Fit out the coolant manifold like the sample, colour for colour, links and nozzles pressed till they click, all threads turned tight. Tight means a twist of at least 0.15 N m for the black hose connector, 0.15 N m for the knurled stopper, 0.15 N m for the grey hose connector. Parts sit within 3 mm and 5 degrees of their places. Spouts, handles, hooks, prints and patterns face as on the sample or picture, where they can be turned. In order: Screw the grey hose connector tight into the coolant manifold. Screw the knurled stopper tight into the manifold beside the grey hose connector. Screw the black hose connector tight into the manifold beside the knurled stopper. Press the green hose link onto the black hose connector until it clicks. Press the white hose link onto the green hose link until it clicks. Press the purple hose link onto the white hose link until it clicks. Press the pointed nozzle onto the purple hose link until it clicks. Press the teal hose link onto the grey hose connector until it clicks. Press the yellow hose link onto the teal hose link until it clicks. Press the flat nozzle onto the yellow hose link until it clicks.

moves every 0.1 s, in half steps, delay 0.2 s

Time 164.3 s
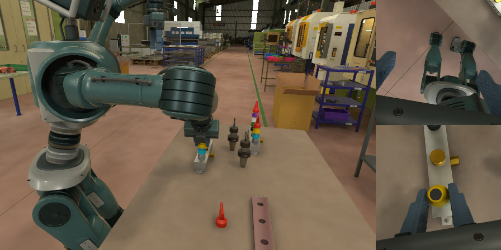C520 R516592455508580560599499487027e502525352 L470515507501600501531501405110e414474555

R502526494
R502510496
R502504496
R502502496
hold
hold
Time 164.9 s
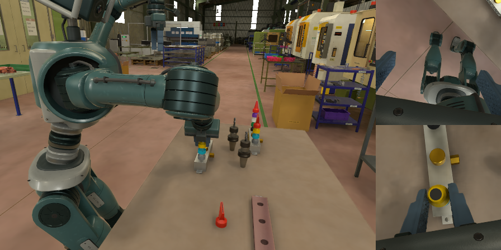C520 R516592455507581558599501487027e502524352 L471515507500600501531501405110e414474555

R502500496
hold
R502502496496500500522
hold
R500498498
R500480500
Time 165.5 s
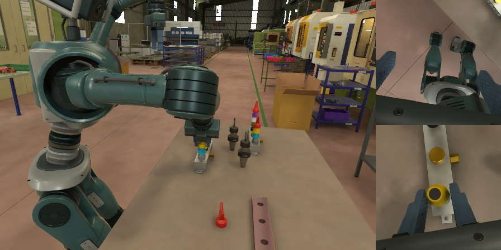C520 R516592455507582557599501487035e502524352 L471515507500600501531501405110e414474555

R500462496496500500500e494476494
R503460476490500500500e488474490
R505472450482498501500e481480477
R510490420478496503500e469490461
R513508396476496503500e459502451
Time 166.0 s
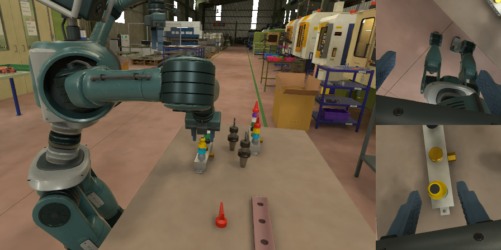C520 R516585451507585552599500487049e501520351 L471515507500600501531501405110e414474555

R513518386476496503500e455512449
R511524384474496503500e453514449
R513526384474496503500e457514459
R515526384474496503500
R515526384474496503500
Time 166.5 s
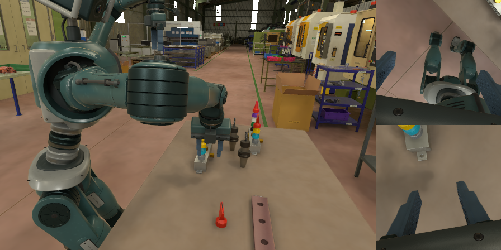C520 R519588423503595532600500491049e490521338 L471515507500600501531501405110e414474555

R513526382474496501500
R515524382474496501500
R515524388474496501500
R513520408478496501500
R508514434484498500500
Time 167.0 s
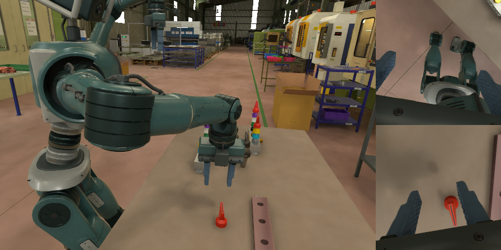C520 R524594392500600509600500494049e478527329 L471515507500600501531501405110e414474555

R503506466490500500500
R502502488496500500500
hold
hold
R500520500
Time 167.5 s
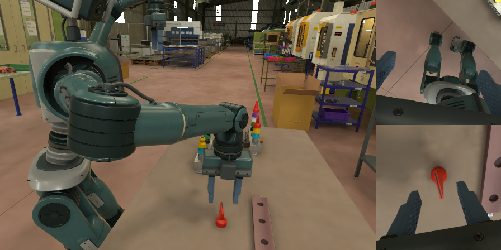C520 R525597380500600500600500496049e474529326 L471515507500600501531501405110e414474555

R498544500
R498562498
R500568498
R500558500
R500538500500500500460
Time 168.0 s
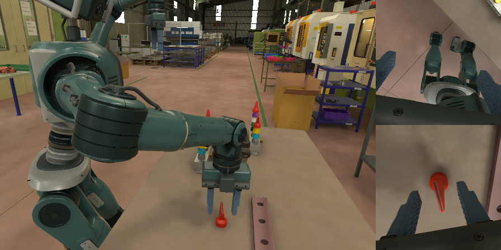C520 R525607380500600500600500496049e475530327 L471515507500600501531501405110e414474555

R500516500500500500460
R500502500500500500460
R500498500500500500461
R500498500
hold
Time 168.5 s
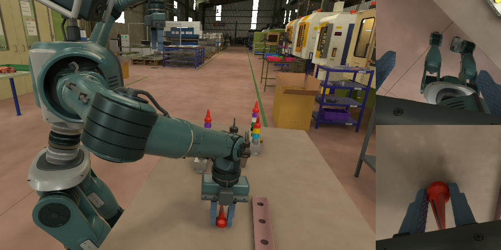C520 R525614380500600500600500496028e478531328 L471515507500600501531501405110e414474555

hold
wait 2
R500482502
R500462506
R497450528500502500500
R494446554500504500500
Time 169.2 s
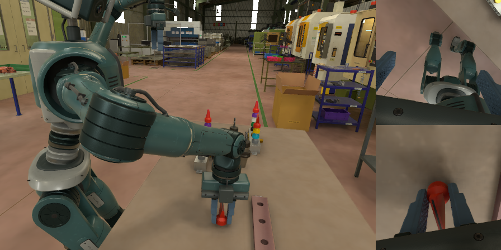C520 R525611380500600500600500496028e478530328 L471515507500600501531501405110e414474555

R492448578500504500500
R489454590500506500500
R487458596500506500500
R489460596500506500500
R489460598500506500500
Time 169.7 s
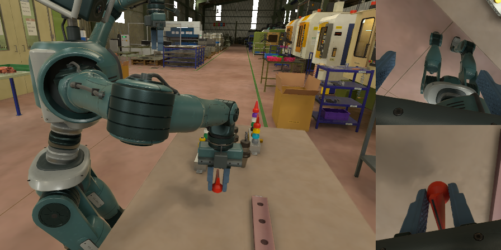C520 R523598398500600499600500491028e485527333 L471515507500600501531501405110e414474555

R489460598502506500500
R487460598502506500500
R487462594500506500500
R489462596500506500500e544468583
R489460596500506500500e538468585
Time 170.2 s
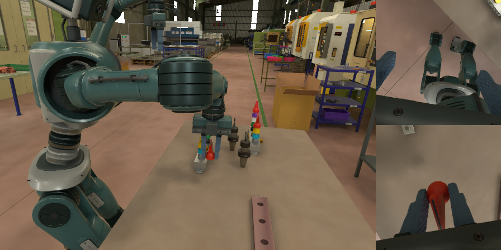C520 R519587424500600499599500486028e500520350 L471515507500600501531501405110e414474555

R489460596502506500500e530470585
R489464590502504500500
R492470574500504500500
R495478552
R497490526502502498500
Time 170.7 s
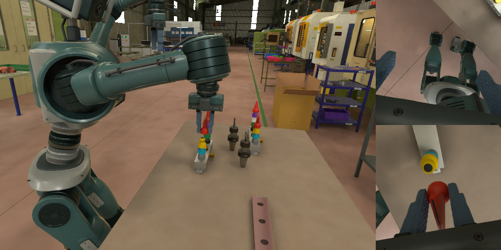C520 R516576449499600499598500481028e510512373 L471515507500600501531501405110e414474555

hold
hold
hold
R500500500
hold
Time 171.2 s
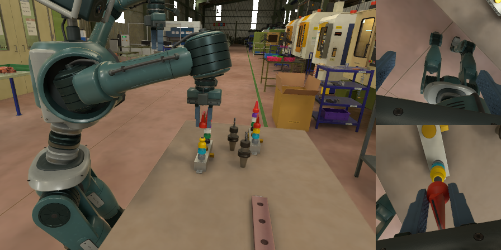C520 R515574454500600500598500480028e511510379 L471515507500600501531501405110e414474555

R500506500
R500516498
R498528498
R498534498
R498536500
R500534500
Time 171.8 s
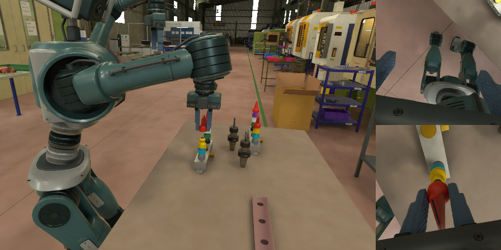C520 R515579454500600500598500480028e511512379 L471515507500600501531501405110e414474555

R500532500
R500530500
R502534500
R502548498
R504554498498500502500e506522510
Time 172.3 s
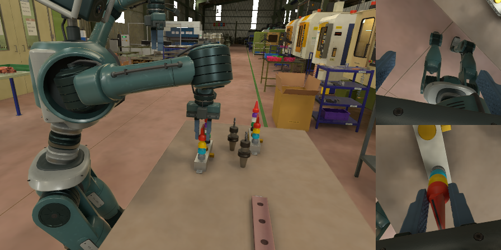C520 R515586454500600500598500480028e512516380 L471515507500600501531501405110e414474555

R504550498e504514506
hold
hold
hold
R502528498
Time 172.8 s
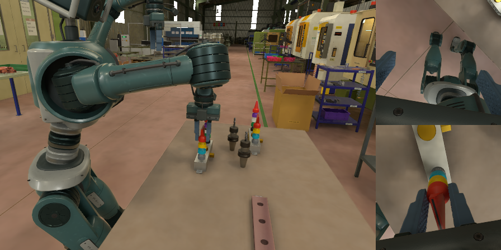C520 R515587454501600500598499480028e513516381 L470515507501600501531501405110e414474555

R500508498
R500502500
R500500500
hold
hold
hold
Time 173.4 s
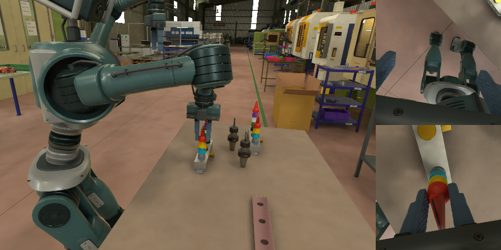C520 R515587454500600500598500480028e513516381 L471515507500600501531501405110e414474555

R500502500500500500522
R500500500
R500480500
R500454502
R492430510
R481426521
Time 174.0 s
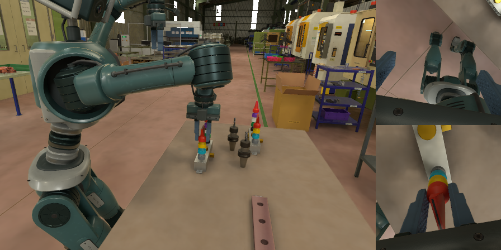C520 R515586454500600500598500480028e512516380 L471515507500600501531501405110e414474555

R465426539
R448432555
R438438564e490456566
R438446566e488458568
R448460555
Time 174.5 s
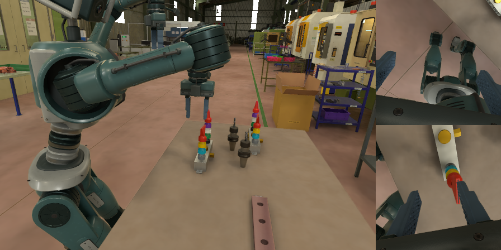C520 R508567462500600500598500480050e511506387 L471515507500600501531501405110e414474555

R463474537
R481486519
hold
hold
hold
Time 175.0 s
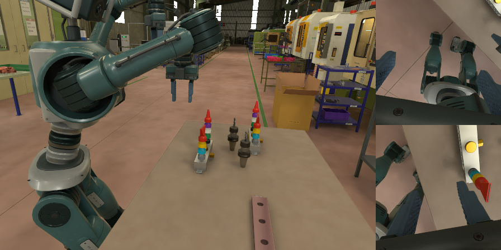C520 R496557474500600499598500480050e508499400 L471515507500600501531501405110e414474555

hold
R512508488
R525518473
R541530455
R556538444
R562542438500494500500
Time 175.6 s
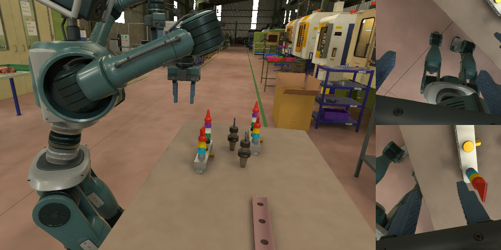C520 R498559471500600499598500480050e509500397 L471515507500600501531501405110e414474555

R558542438500488500500
R545534449500486500500
R531522467500488500500
R516510484500492500500
hold
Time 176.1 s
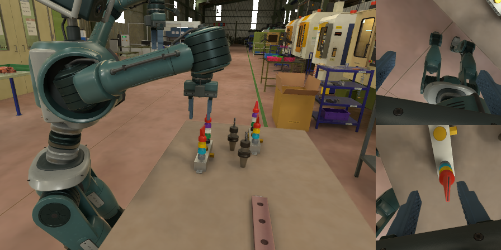C520 R513569456500600500599500487050e511509381 L471515507500600501531501405110e414474555

R500500500
R500500500
R500504500
R500520500
R498542502e504510506
R498562502
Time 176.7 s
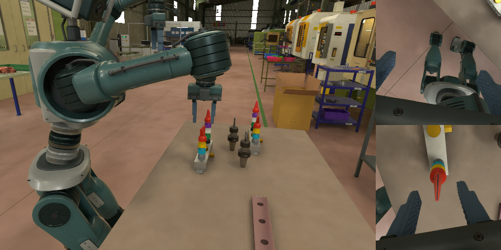C520 R515571454500600500600500490050e511510379 L471515507500600501531501405110e414474555

R500570500
R500558498
R500538498500500500460
R500516500500500500460
R500502502500500500460
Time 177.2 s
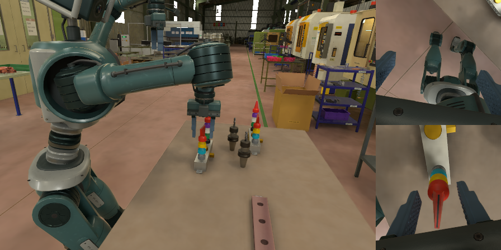C520 R515586454500600500600500490050e512516380 L471515507500600501531501405110e414474555

R500498500500500500461
hold
hold
R500500500
hold
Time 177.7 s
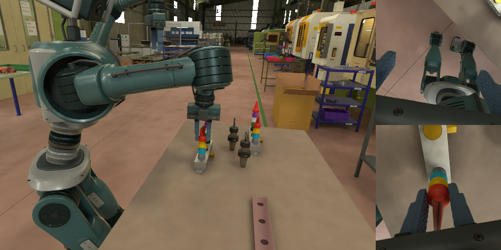C520 R515588454500600500600500490027e513517381 L471515507500600501531501405110e414474555

hold
R500500500500490500500
R500500500500482500500
R500500500500478500500
R500500500500478500500
hold
R500500500500496500500
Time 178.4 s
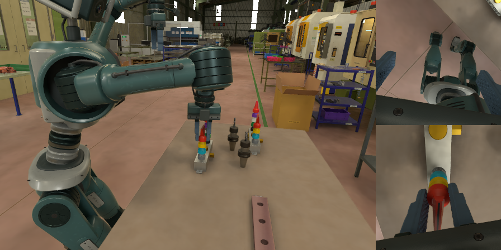C520 R515588454500600500600500503027e513517381 L471515507500600501531501405110e414474555

hold
hold
hold
R500498500
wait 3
R500484500
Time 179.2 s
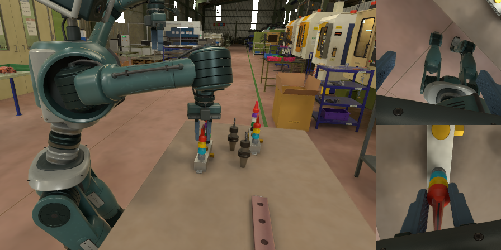C520 R515587454500600500600500507027e513518380 L471515507500600501531501405110e414474555

R500472500
R500484500
R500506500
R500522500
R500530500
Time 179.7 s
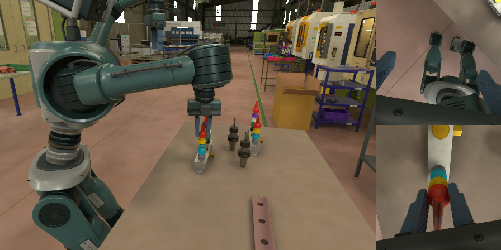C520 R515584454500600500600500507027e512516380 L471515507500600501531501405110e414474555

R502538500
R504542500
R504546498
hold
hold
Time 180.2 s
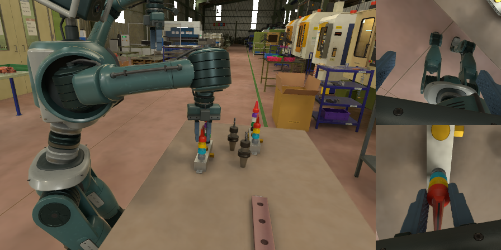C520 R515588455500600500600500507027e513518381 L470515507501600501531501405110e414474555

hold
R502524498e500500502
R500506498e498492498
R500500500
R500498500
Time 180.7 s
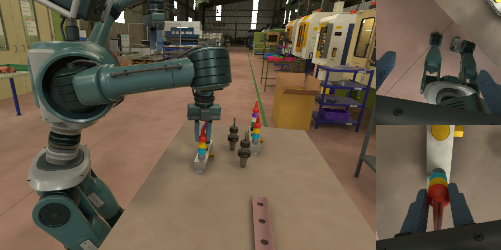C520 R515588455500600500600500507027e513518381 L470515507500600501531501405110e414474555

hold
hold
hold
hold
R500500500500500500522
hold
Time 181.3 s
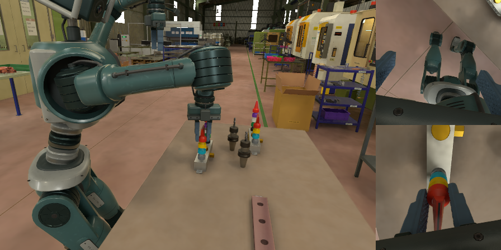C520 R515588455500600500600500507027e513517381 L471515507500600501531501405110e414474555

hold
hold
R500498500
R500480500
R498454500
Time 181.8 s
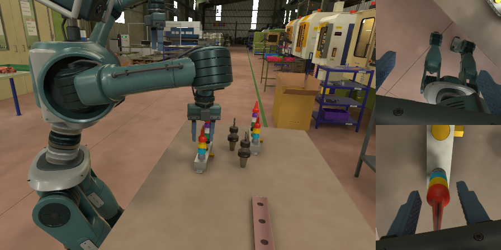C520 R515588455500600500600500507049e513517381 L471515507500600501531501405110e414474555

R492428506
R482410511
R470404517
R459406523
R451410527e485448526
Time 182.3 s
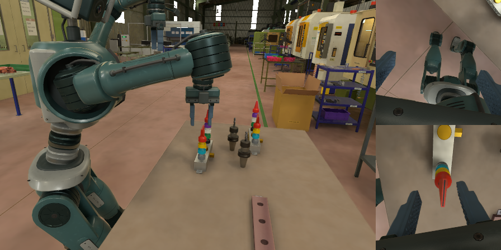C520 R512571456500600500600500507049e511511380 L471515507500600501531501405110e414474555

R451416527e483448528
R459434523
R472454515
R486478508
hold
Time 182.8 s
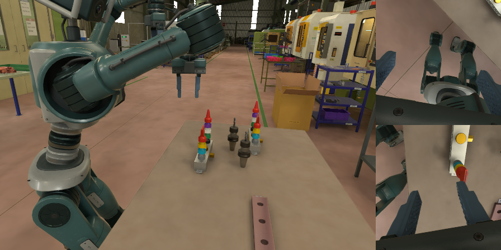C520 R500549462500600500600500507049e507498387 L471515507500600501531501405110e414474555

hold
hold
hold
hold
hold
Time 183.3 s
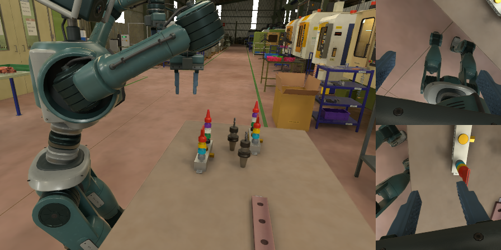C520 R499548463500600500600500507049e507497388 L471515507500600501531501405110e414474555

hold
hold
hold
hold
hold
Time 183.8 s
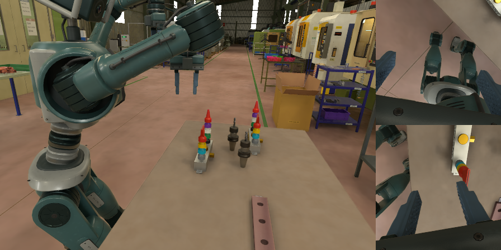C520 R499548463500600500600500507049e507497388 L471515507500600501531501405110e414474555

done
